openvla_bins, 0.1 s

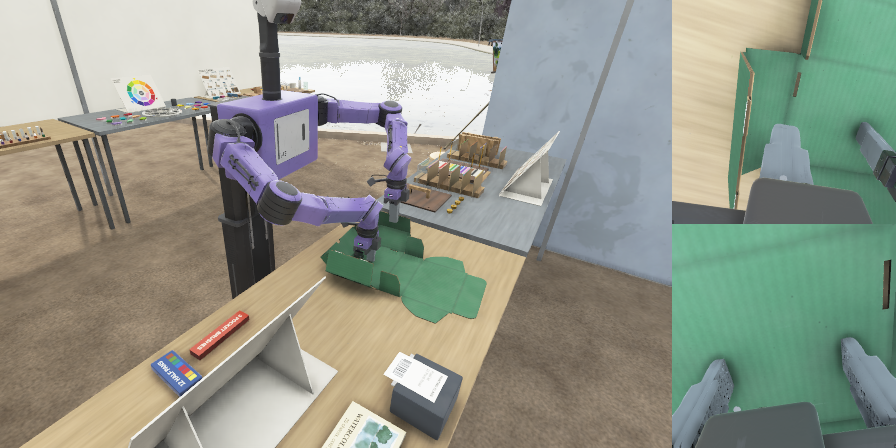R 98 139 1244, -2 88 48, -48 41 -77, 90. L 207 -20 1310, 1 89 46, -48 41 -78, 0. Base. Camera 1514, 3 -88 -48

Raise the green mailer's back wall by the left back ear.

128 128 128 128 128 128 245 143 133 120 127 129 126 0 128 128 128
